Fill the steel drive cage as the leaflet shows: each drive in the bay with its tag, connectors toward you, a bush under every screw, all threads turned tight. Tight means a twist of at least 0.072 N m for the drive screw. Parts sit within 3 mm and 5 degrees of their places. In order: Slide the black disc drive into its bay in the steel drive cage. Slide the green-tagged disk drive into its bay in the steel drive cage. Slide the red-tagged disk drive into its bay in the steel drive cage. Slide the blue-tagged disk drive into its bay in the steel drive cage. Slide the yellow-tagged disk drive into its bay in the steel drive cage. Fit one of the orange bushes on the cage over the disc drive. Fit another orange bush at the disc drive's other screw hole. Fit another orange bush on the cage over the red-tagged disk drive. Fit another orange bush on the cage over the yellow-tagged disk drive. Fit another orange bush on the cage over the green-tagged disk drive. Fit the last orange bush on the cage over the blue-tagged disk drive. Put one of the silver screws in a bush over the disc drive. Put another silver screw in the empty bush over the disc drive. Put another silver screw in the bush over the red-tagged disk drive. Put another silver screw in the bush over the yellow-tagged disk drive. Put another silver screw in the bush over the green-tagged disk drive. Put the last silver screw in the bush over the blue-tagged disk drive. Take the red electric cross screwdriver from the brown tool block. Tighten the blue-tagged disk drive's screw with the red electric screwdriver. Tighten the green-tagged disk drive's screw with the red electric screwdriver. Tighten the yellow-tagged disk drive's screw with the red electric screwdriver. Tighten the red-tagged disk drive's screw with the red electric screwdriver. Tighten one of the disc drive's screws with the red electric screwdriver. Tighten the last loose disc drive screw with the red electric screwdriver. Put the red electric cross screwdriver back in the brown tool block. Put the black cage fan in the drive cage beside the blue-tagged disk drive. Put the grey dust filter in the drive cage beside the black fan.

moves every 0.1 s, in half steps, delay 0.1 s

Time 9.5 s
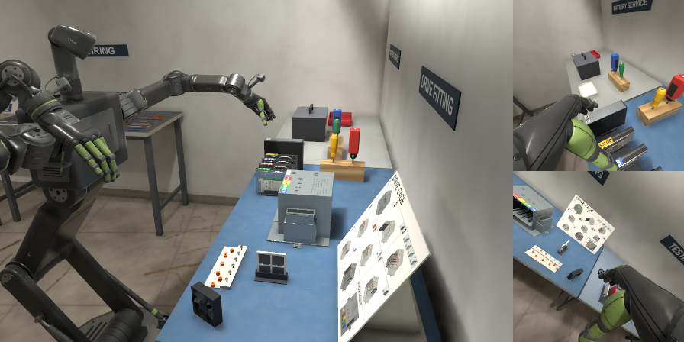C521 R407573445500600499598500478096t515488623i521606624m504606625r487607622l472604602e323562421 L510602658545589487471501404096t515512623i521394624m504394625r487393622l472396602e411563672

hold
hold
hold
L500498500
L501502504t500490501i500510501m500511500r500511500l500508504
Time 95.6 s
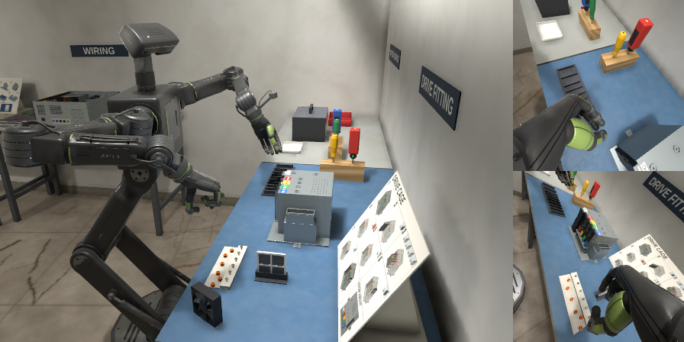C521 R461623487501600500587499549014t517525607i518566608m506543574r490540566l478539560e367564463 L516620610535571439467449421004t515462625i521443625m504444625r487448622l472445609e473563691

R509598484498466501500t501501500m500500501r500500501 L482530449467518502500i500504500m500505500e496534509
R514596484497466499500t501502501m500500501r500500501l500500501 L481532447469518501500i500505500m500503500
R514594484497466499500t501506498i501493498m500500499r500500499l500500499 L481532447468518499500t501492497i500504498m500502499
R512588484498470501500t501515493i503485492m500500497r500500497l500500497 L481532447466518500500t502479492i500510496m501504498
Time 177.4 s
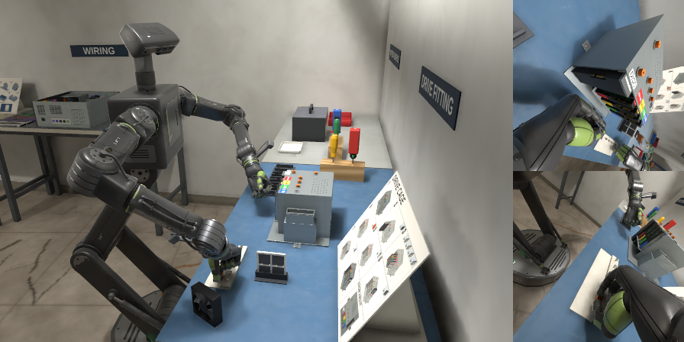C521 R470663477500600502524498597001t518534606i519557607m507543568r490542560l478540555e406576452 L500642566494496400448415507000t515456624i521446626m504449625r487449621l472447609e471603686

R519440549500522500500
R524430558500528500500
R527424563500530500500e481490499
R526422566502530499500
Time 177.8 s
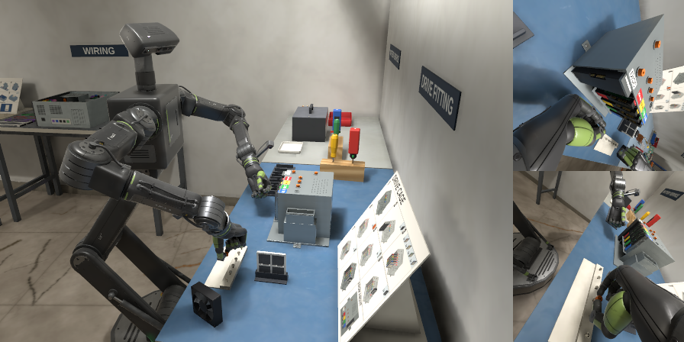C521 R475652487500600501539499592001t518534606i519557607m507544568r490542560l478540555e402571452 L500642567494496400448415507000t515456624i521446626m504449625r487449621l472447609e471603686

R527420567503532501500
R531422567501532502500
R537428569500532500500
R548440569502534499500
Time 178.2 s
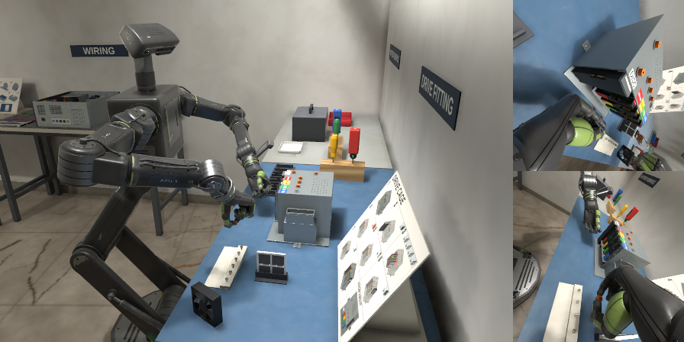C521 R481635501500600501559499581001t518534606i519557607m507544568r490542560l478540555e401571453 L500641567494496400448415507000t515456624i521446626m504449625r487449621l472447609e471603686

R562454569503536501500
R574470567503536501500
R581484563501534502500e603542515
R584492560500534500500e611540529
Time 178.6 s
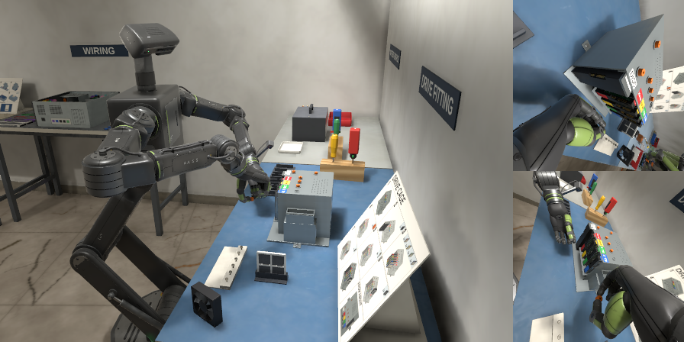C521 R494625515500600502578499563001t518534606i519557607m507544568r490542560l478540555e416579453 L500642566494496400448415507000t515456624i521446626m504449625r487449621l472447609e471603686

R583496558499532498500e606536537
R581498559500532500500i501497499
R580498557500532500500t500503499m500501499r499500499l500500499
R572500550500528500500i501496499m500501498
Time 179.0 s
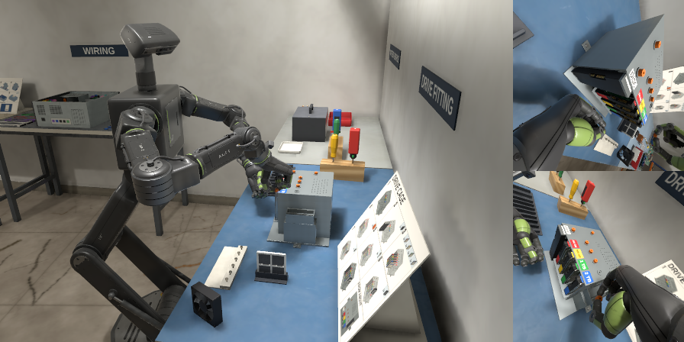C521 R513624527500600502591499542001t518534606i519557607m507544568r490542560l478540555e440587461 L500642566494496400448415507000t515456624i521446626m504449625r487449621l472447609e471603686

R560502541499524498500t500504499r500501498l500501498
R539512527499516498500t500503499m500500498
R516518514500508500500
R503514505
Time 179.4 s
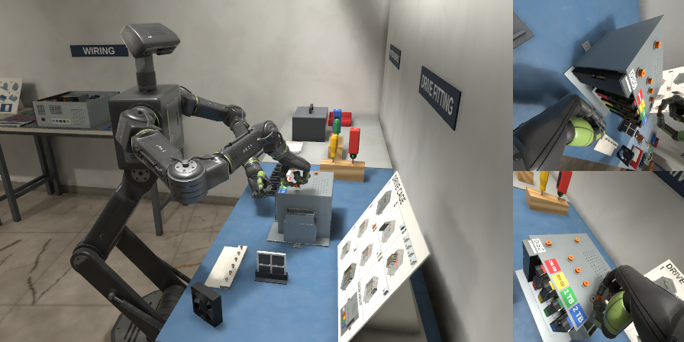C521 R527626536500600502597499525001t518534606i519556608m507544566r490542558l478541553e454591471 L500642567494496400448415507000t515456624i521446626m504449625r487449621l472447609e471603686

Rt501502499i500498499m500500501
Rr500499501l501499501
Rm500500502
Rr500499502l501499502
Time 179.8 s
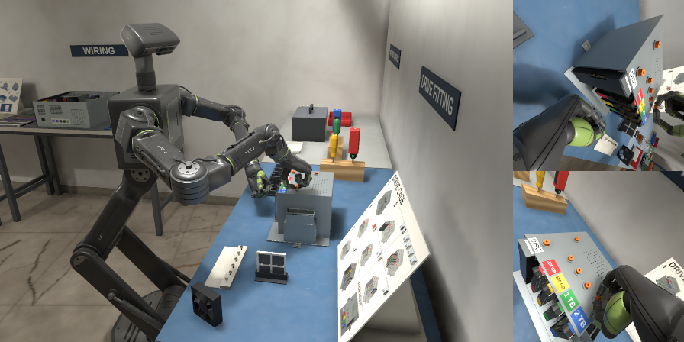C521 R528628536500600502597499524001t518534606i519556608m507544566r490542558l478541553e455592472 L500642567494496400448415507000t515456624i521446626m504449625r487449621l472447609e471603686

hold
R497498499
hold
hold
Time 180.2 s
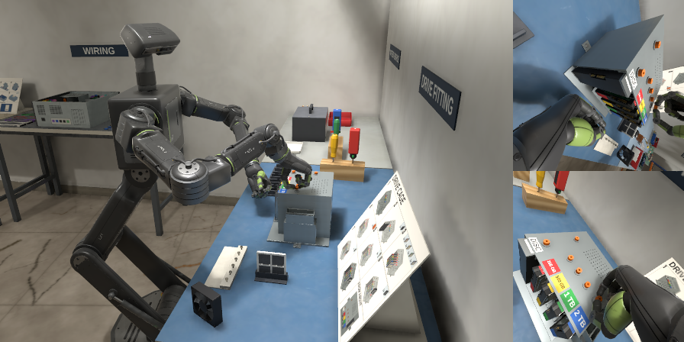C521 R528628536500600502597499524001t518534606i519556608m507544567r490541560l479540555e455592471 L500642567494496400448415507000t515456624i521446626m504449625r487449621l472447609e471603686

hold
R498502501
R500506500
R500506500
R498504501
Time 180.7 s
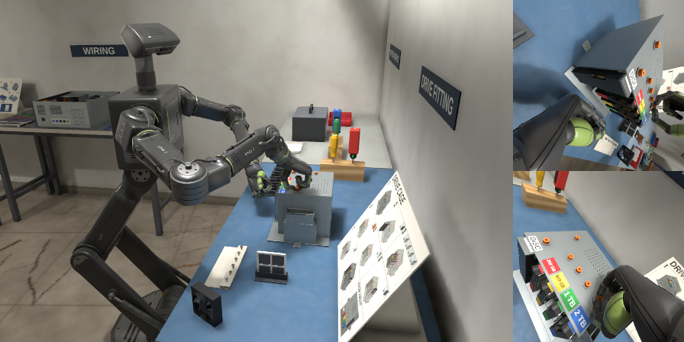C521 R528629536500600502597499524001t518534606i519556608m507544567r490541560l479540555e455592471 L500642567494496400448415507000t515456624i521446626m504449625r487449621l472447609e471603686

R496502502
R496500502
R498500501t500501500i500499500
Rt500499500i500501500
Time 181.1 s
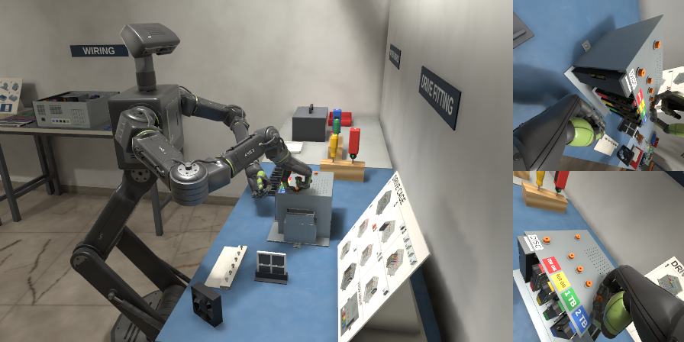C521 R528629536500600502597499524001t518534606i519556608m507544567r490541560l479540555e455593471 L500642567494496400448415507000t515456624i521446626m504449625r487449621l472447609e471603686

Rt500496500i500503500
Rt500495501i499505500
hold
Rt500497500
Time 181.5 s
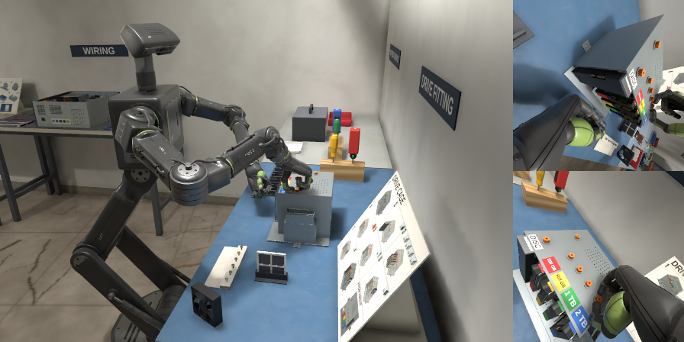C521 R528630536500600502597499524007t518530606i518560608m507544567r490541560l479540555e455593471 L500642567494496400448415507000t515456624i521446626m504449625r487449621l472447609e471603686

Rt500501500i500502500m500500503r500500502l500500502
Rm500499503
R498492501t499502500m500499504r500499503
R498486501m499500504r500499503l500500502
R498480501
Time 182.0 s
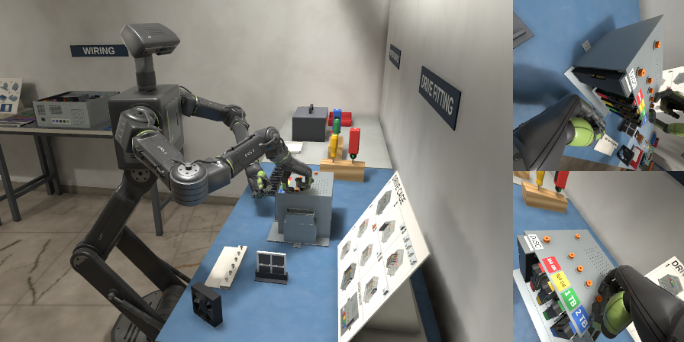C521 R528629536500600502597499524007t518531607i518563608m507543571r490541563l479540557e455592471 L500642567494496400448415507000t515456624i521446626m504449625r487449621l472447609e471603686

R498478501r500500502l500500502
R498484501m500500501
hold
Rl500499501
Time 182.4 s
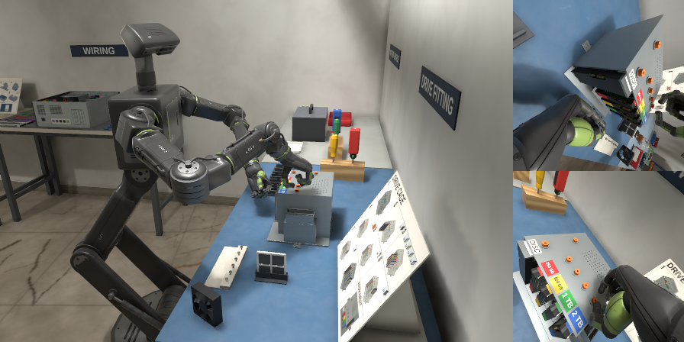C521 R528626536500600502597499524007t518531607i518563608m506544573r490540565l479540559e455591471 L500642567494496400448415507000t515456624i521446626m504449625r487449621l472447609e471603686

hold
R497496499
R491490487499498498500
R482482471499494498500
R472474451500490500500
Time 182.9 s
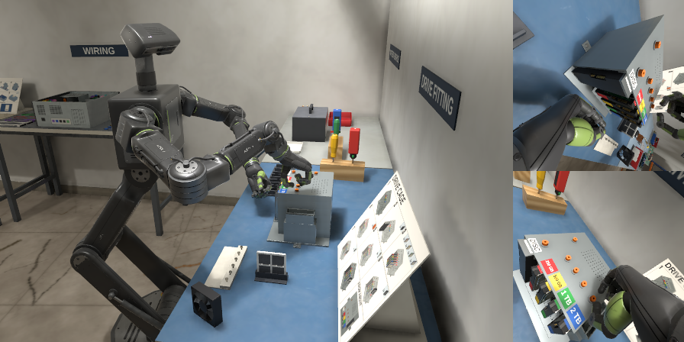C521 R527625534501600502597499526007t518531607i518563608m506544574r490540566l478539560e454591471 L500642567494496400448415507000t515456624i521446626m504449625r487449621l472447609e471603686

R460474437500488500500
R442492433500488500500
R429518438501486502500
R426546455501488502500
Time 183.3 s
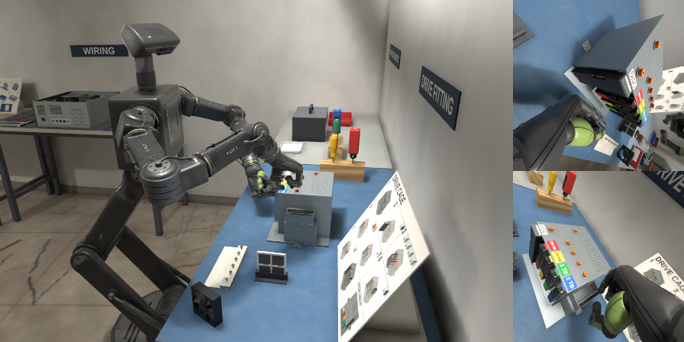C521 R517622521501600502594499534007t518531607i518563608m506544574r490540566l478539560e441587461 L500642567494496400448415507000t515456624i521446626m504449625r487449621l472447609e471603686

R429564472500492500500
R429572481500494500500
R430576483498494501500
R431576485498494501500
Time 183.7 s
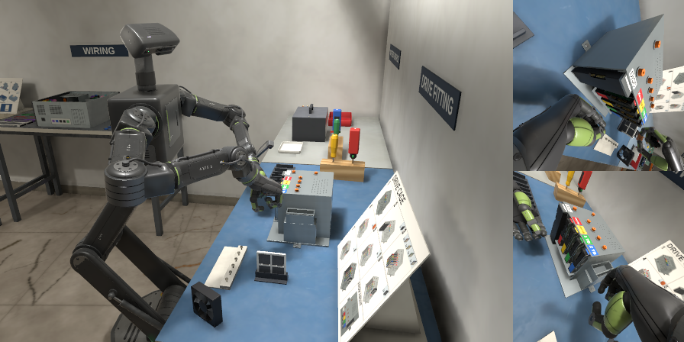C521 R499639514500600501591499541007t518531607i518563608m506544574r490540566l478539560e420584454 L500642567494496400448415507000t515456624i521446626m504449625r487449621l472447609e471603686

R428576484500494500500
R433568486500494500500
R443558487500494500500
R457544491
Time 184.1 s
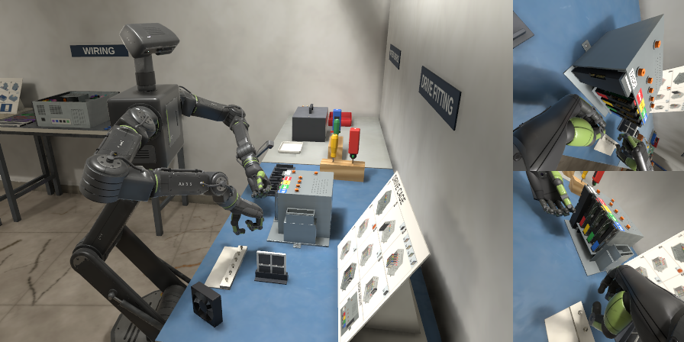C521 R486654510500600501589499545007t518531607i518563608m506544574r490540566l478539560e410579453 L500642566494496400448415507000t515456624i521446626m504449625r487449621l472447609e471603686

R472530494500498500500
R484514500
hold
hold
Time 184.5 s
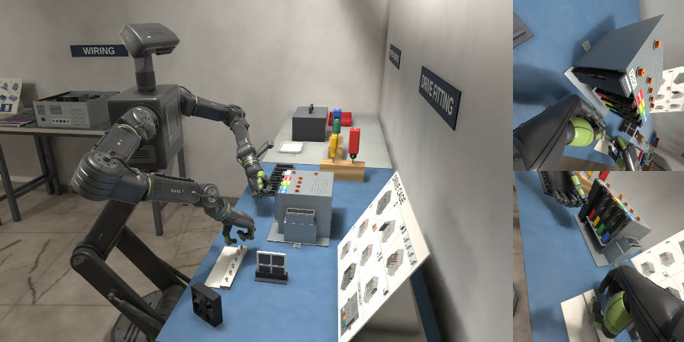C521 R482659509500600502589499546007t518531607i518563608m506544574r490540566l478539560e408579453 L500642566494496400448415507000t515456624i521446626m504449625r487449621l472447609e471603686

R498498501
R501500502
R504508503
R507516505
R505520504
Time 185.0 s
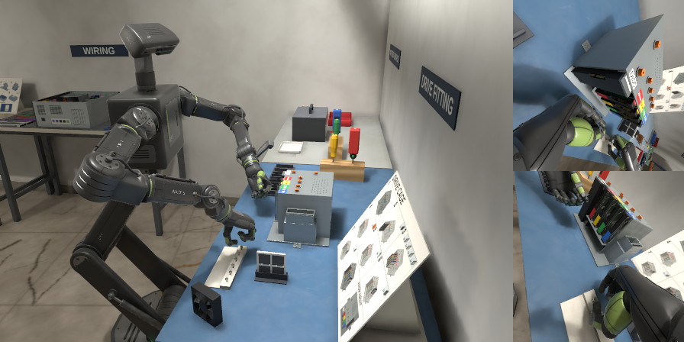C521 R483661510500600502589499546007t518531607i518563608m506544574r490540566l478539560e410581453 L500642566494496400448415507000t515456624i521446626m504449625r487449621l472447609e471603686

R500518504
R497508504
R498500501
hold
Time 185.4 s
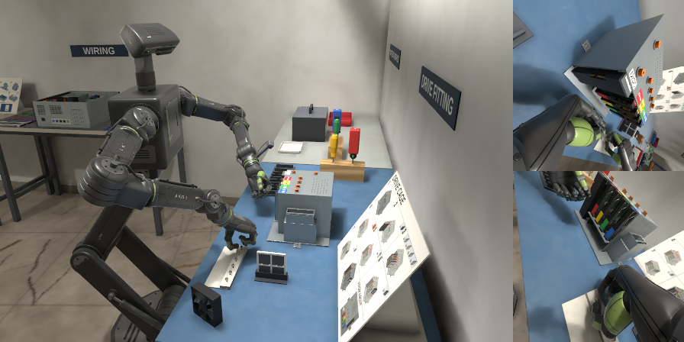C521 R483664510500600502589499545007t518531607i518563608m506544574r490540566l478539560e411582453 L500642566494496400448415507000t515456624i521446626m504449625r487449621l472447609e471603686

Rt500505500i500495500
hold
Ri500495500
Ri501495500
Rt500501500i501495500
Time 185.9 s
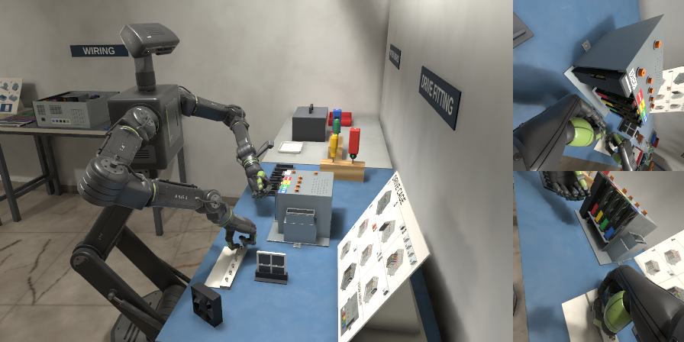C521 R483664510500600502589499545001t518535607i518559608m506544574r490540566l478539560e411582453 L500642566494496400448415507000t515456624i521446626m504449625r487449621l472447609e471603686

Rt500501500i501495500
Rt500498499i500499499
Rt500501498i500498498m500500499r500500499l501500499
Rt500503497i500497497m500500497r500500497l501500497
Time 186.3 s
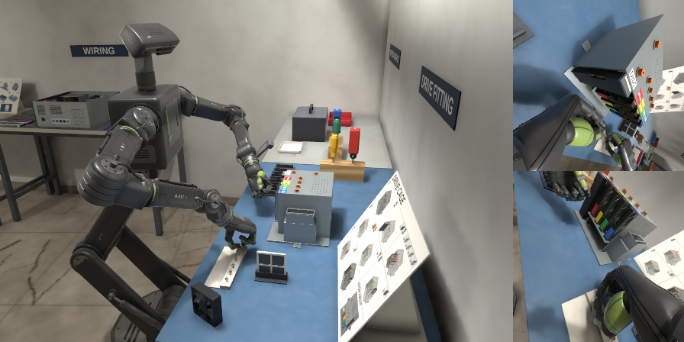C521 R483663510500600502589499545000t518535607i519555609m506544574r490540566l478539560e411582453 L500642566494496400448415507000t515456624i521446626m504449625r487449621l472447609e471603686

Rt500503498
Ri501496499m500500497r500500497l501500497
Rt501503499m500500497r500500497l501500497
Rt500502500i500497499m500500497
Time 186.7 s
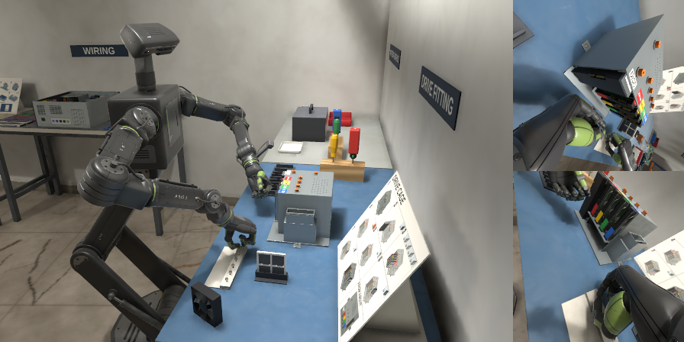C521 R483664510500600502589499545000t517535606i519554608m506544570r491540562l479539556e411582453 L500642566494496400448415507000t515456624i521446626m504449625r487449621l472447609e471603686

R498496501m500500497r499501498l500501499
R498488501m500500499
R499478503
R503472505
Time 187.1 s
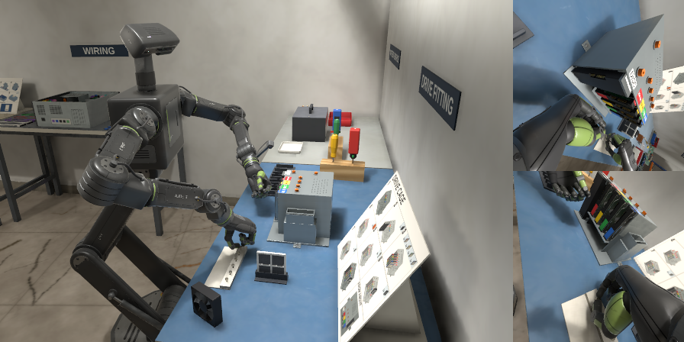C521 R483662510500600501589499545000t517535607i519554608m506544567r490541560l479540555e410581453 L500642566494496400448415507000t515456624i521446626m504449625r487449621l472447609e471603686

R507468510
R517458518500498500500
R526446527500496500500
R535434536500494500500
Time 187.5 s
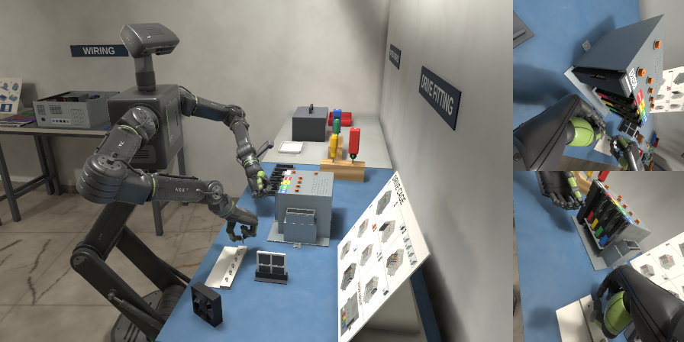C521 R485656511500600501589499546000t517535607i519554608m506544567r490541560l479540555e411581453 L500642566494496400448415507000t515456624i521446626m504449625r487449621l472447609e471603686

R543422543499492498500e545514508
R545416546500492500500e555512509
R545416546500494500500
R545418546500494500500
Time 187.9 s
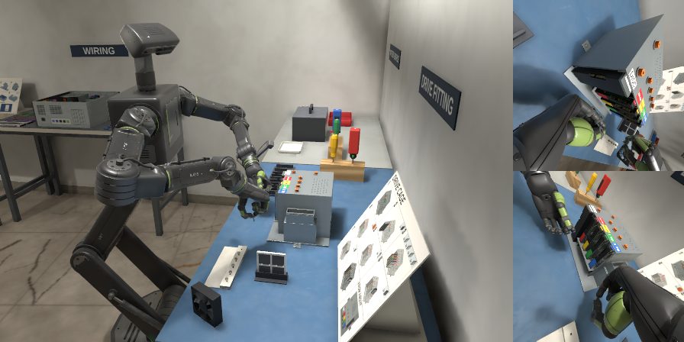C521 R494640520500600501586499551000t517535607i519554608m506544567r490541560l479540555e420583454 L500642566494496400448415507000t515456624i521446626m504449625r487449621l472447609e471603686

R549422549500492500500
R557432556500490500500
R561446563499490498500
R565464567499490498500
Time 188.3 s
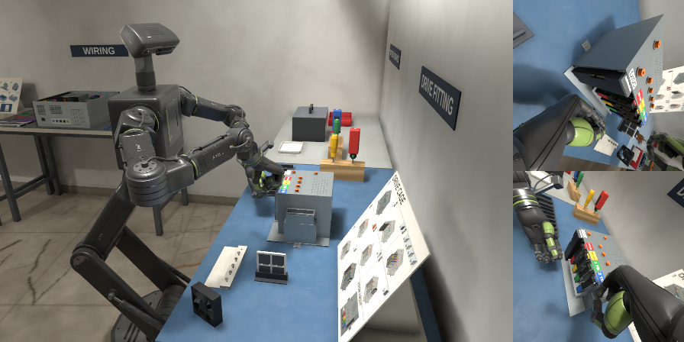C521 R505624530500600501583499556000t517535607i519554608m506544567r490541560l479540555e436587459 L500642566494496400448415507000t515456624i521446626m504449625r487449621l472447609e471603686

R569478570499488498500
R571490573500488500500
R571496573500488500500t501504498e580502569
R573498572501488497500i501497499e572498571
